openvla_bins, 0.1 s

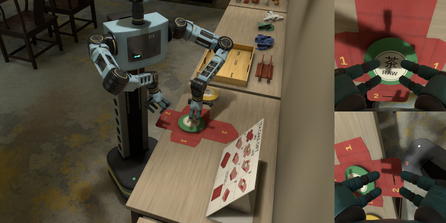R -45 5 1699, 20 84 51, -85 -11 51, 35, tips 19 -26 111, 19 25 111, -19 25 111, -19 -25 110. L 160 36 1714, -2 78 63, -26 60 -75, 35, tips 19 26 110, 19 -25 111, -19 -25 111, -19 25 111. Base. Camera 1157, 2 -78 -63

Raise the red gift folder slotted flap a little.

128 132 133 127 125 122 83 128 128 128 128 128 128 128 128 128 128 128 128 127 130 130 129 129 131 82 128 128 128 128 128 128 128 128 128 128 128 128 128 128 128
